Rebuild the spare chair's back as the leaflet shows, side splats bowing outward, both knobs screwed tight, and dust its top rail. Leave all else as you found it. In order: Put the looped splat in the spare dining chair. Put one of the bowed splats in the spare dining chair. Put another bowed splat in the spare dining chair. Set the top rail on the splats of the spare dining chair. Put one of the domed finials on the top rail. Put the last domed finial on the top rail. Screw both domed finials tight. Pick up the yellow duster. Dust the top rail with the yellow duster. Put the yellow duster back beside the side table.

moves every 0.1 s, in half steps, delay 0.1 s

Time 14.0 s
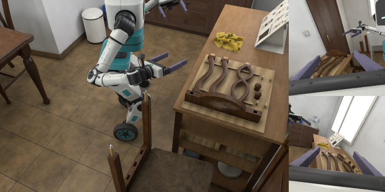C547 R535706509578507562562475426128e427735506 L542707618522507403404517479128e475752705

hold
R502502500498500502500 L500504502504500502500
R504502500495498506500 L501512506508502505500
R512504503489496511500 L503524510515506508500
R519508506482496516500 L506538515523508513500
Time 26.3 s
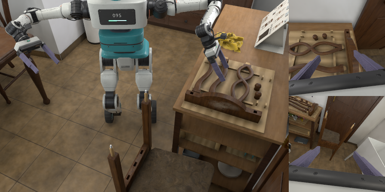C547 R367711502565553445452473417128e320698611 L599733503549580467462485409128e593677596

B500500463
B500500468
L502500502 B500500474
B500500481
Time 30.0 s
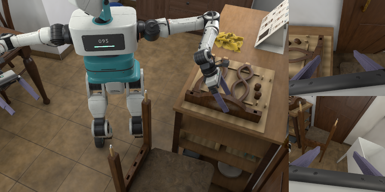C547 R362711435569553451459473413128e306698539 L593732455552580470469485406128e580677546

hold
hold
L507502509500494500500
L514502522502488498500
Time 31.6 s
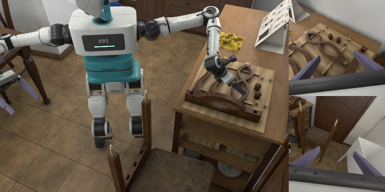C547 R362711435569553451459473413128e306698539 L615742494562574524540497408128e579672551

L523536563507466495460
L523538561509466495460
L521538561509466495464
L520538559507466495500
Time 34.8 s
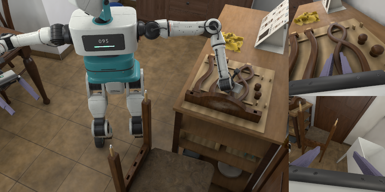C547 R362711435569553451459473413128e306698539 L626772525545564562580501441024e581683541

L500450500
L500458500
L500474500
L500488500
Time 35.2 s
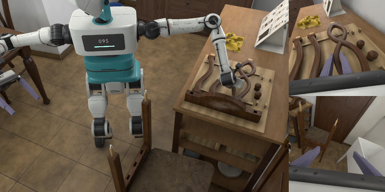C547 R362711435569553451459473413128e306698539 L626763525545565561580500441024e580678544

hold
L500498500500500498500
hold
L500498500
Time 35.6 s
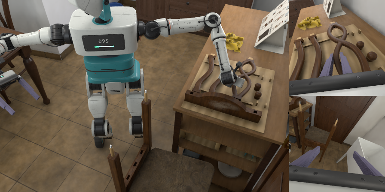C547 R362711435569553451459473413128e306698539 L626762525545564562580500441024e580678544

L500484498496502500500
L501466492492506499500e495478530
L500442480484514500500e489462549
L499424470480520502500
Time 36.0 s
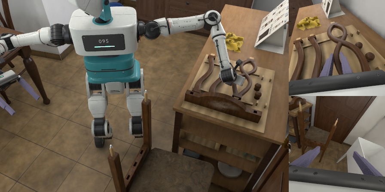C547 R362711435569553451459473413128e306698539 L627758524547566558579498439024e580675547

L495420457478522502500
L486430446476524501500
L480442440476526499500
L475448437476528499500
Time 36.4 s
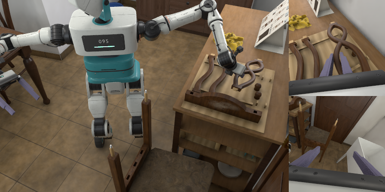C547 R362711435569553451459473413128e306698539 L625742514554576536567487427024e575665559

L471456434478528500500
L467462432478528500500e491500527
L464468428478530502500
L460470429478530502500
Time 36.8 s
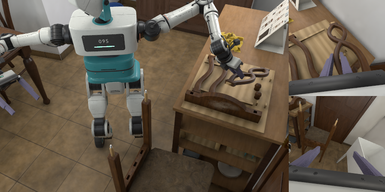C547 R362711435569553451459473413128e306698539 L619732500559580509550473418024e572663567

L456474429479530504500
L452476428479530504500
L450478428479530506500
L445482430481530508500
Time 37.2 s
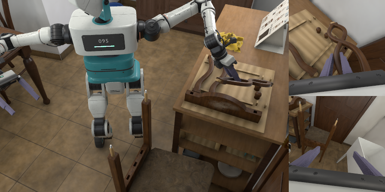C547 R362711435569553451459473413128e306698539 L609726483556581482530460414024e571663570

L439488431481530510500e504520502
L433494432483530512500
L428500438484530514500
L422506441486530519500
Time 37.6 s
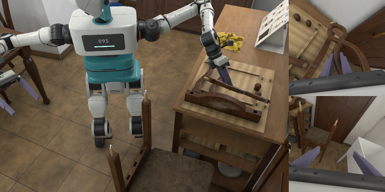C547 R362711435569553451459473413128e306698539 L595723468542581459514450415024e572667571

L415514446488528521500
L411520450492526521500
L407526453493526523500
L404530459495528526500e514522467
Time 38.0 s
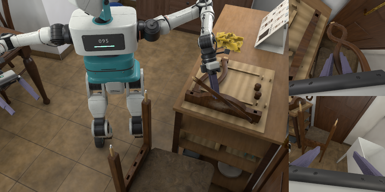C547 R362711435569553451459473413128e306698539 L577726456519581445504444418024e574670567

L403534463499528526500e516524462
L401538467503526525500e519524456
L399542471505524525500
L398542473507524525500
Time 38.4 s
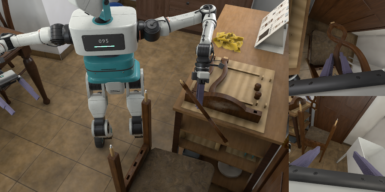C547 R362711435569553451459473413128e306698539 L555735447490582444497444417024e578675558

L398544479510524523500
L399546483512524521500
L401548485516524520500
L401548487518524518500
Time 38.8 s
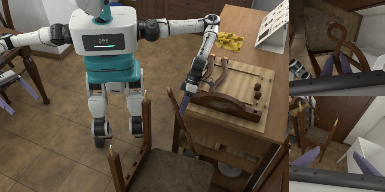C547 R362711435569553451459473413128e306698539 L532745442465582455491450414024e581681542

L402548491518524516500
L404550493518524516500
L404552495521524514500
L404550497523522513500
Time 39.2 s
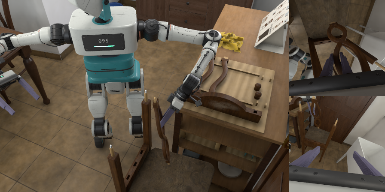C547 R362711435569553451459473413128e306698539 L509756440447582477480462410024e578692522

L409548500521522510500
L417546503519520508500e454538423
L425540502517518506500e455530433
L437532501513514506500
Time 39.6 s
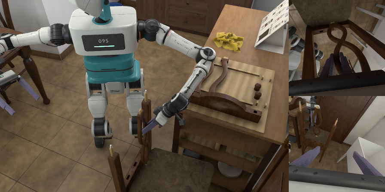C547 R362711435569553451459473413128e306698539 L489768440438579502467476409024e569703502

L456522501510510503500
L472512503506506503500
L486504500
hold
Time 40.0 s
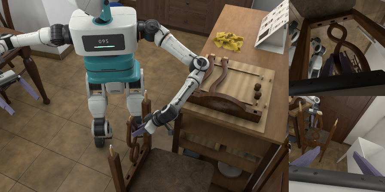C547 R362711435569553451459473413128e306698539 L478773440437576514460483410024e561708493

hold
L500506496
L501514494
L500518496
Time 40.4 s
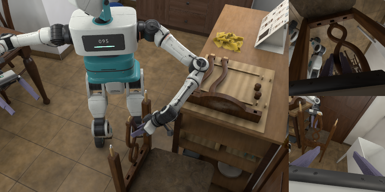C547 R362711435569553451459473413128e306698539 L478774439436576514460483410024e560709492

L500518498
L500516498
L500514498
hold
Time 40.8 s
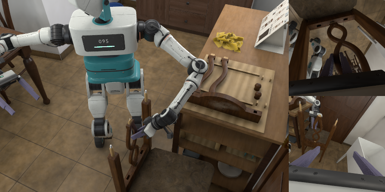C547 R362711435569553451459473413128e306698539 L478778439436576514460483410024e559711492

hold
hold
L500506500
L500512500
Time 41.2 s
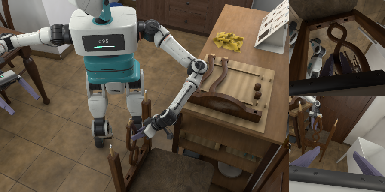C547 R362711435569553451459473413128e306698539 L478779439437576514460483410024e559711492

L500518500
L500518500
L500516500
L500514500500500502520
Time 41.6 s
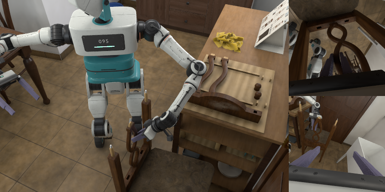C547 R362711435569553451459473413128e306698539 L478783439436576514460483410024e558713492

L498504500
L500502500
L500500500
hold
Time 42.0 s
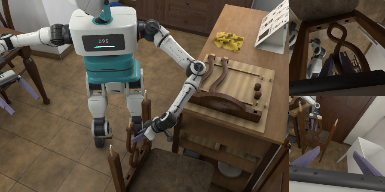C547 R362711435569553451459473413128e306698539 L478784439436576514460483410039e558713492

hold
hold
hold
hold
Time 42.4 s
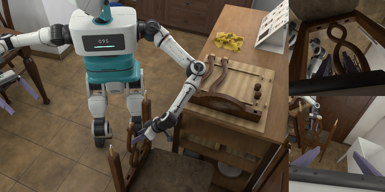C547 R362711435569553451459473413128e306698539 L478784439436575514460482410044e558713492

L508488497
L523472494
L544456503502500498500e525468513
L565448515506498497500
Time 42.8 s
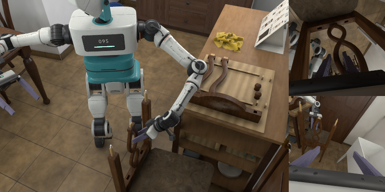C547 R362711435569553451459473413128e306698539 L481780438436576514460483410044e559712493

L577452535511492493500
L578462557515490490500
L575468573519490488500
L569472582523488488500
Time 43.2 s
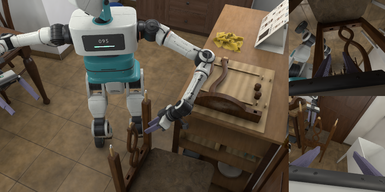C547 R362711435569553451459473413128e306698539 L498770448440578517465493407044e568704502

L563476589526488487500
L558478595526488487500
L554480598526486485500
L549482600528486483500
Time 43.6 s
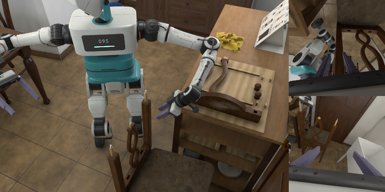C547 R362711435569553451459473413128e306698539 L512764468446580525475513404044e577696517

L547482602528488481500
L547484602528488479500
L547484600529486477500
L546484596527486477500
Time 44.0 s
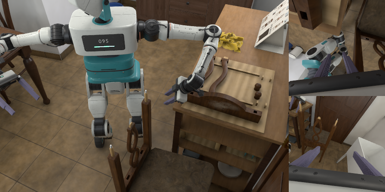C547 R362711435569553451459473413128e306698539 L523760490455582536490535407044e580688532

L544486591525488475500
L545488585523488472512
L546488579521488470500e497478548
L548488576519488470500e493482546
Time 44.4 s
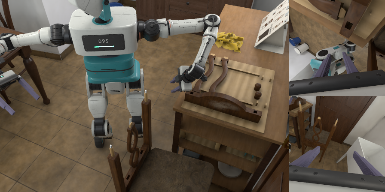C547 R362711435569553451459473413128e306698539 L533757510468583546509551415044e580680545

L549490566516488468500
L550494560514490467500
L553496552512490465500
L555498544510490465500
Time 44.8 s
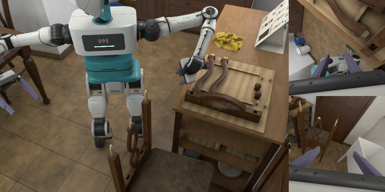C547 R362711435569553451459473413128e306698539 L544755525483583553530556422056e578675555

L556500538508492465500
L557502534504492464500
L559502531502492464500
L559502527502492464500
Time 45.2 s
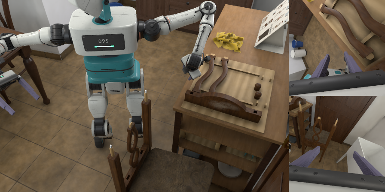C547 R362711435569553451459473413128e306698539 L556755533502583556550548428056e576671561

L558504522500494464500
L558504520500494462500e497494506
L556504518500494462500e500498500
L555506514498496464500e500498496
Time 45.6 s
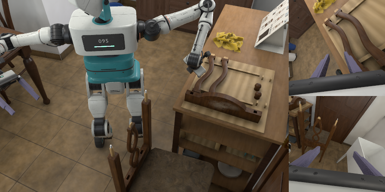C547 R362711435569553451459473413128e306698539 L570756538522579557565531431056e575668563

L553508514498496464500
L551508514498496464500
L543506513500498466500
L533504510499498472500
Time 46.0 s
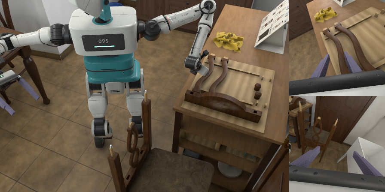C547 R362711435569553451459473413128e306698539 L581758542542571557574511433056e576667561

L521504506498498480500
L514502504499500488500
L506502503501500494500
L502500500500500498500
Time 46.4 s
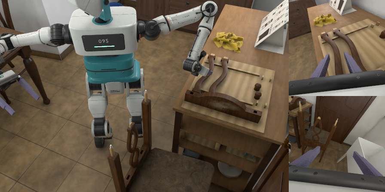C547 R362711435569553451459473413128e306698539 L586758543550565557575500434056e577668558

L500500500
hold
L500500500
hold
L502506502
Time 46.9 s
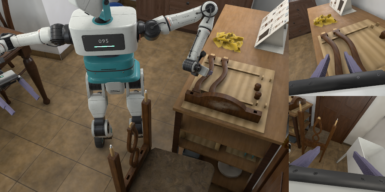C547 R362711435569553451459473413128e306698539 L586758543551564557575500434056e577669558

L503516506
L507528509
L509540511
L511544511
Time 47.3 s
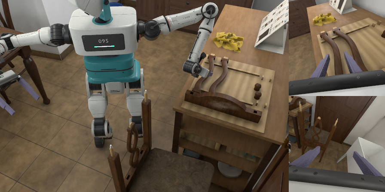C547 R362711435569553451459473413128e306698539 L587763545551564557575500434056e577669556

L509542509
L505534507
L503524506
L502512502500500500460
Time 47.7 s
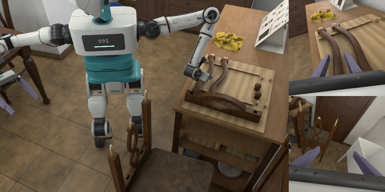C547 R362711435569553451459473413128e306698539 L589772547551564558575500434056e579673552

L500506500500500500460
L500504500500500500460
hold
hold
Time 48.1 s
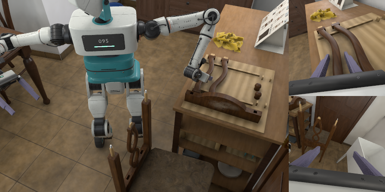C547 R362711435569553451459473413128e306698539 L589773547551564558575500434050e579674551

L500500500500500500461
hold
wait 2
L500488500
L500474500
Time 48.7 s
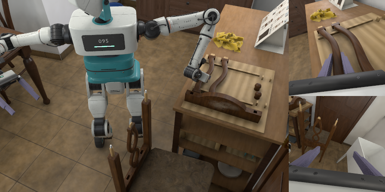C547 R362711435569553451459473413128e306698539 L589773547551564558575500434030e579674551

L500460500
L500452500500500500500e488476535
L500460502
L500474500
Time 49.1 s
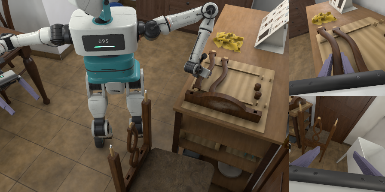C547 R362711435569553451459473413128e306698539 L589764547550565557575500434030e577669557

L500488500
L500496500
hold
L500500500
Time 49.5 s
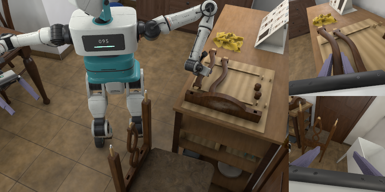C547 R362711435569553451459473413128e306698539 L589762547551564557575500434030e576667559

L498500500
L490496497499500506500
L479490492501498512500
L461484486500496520500
L446480480499496530500
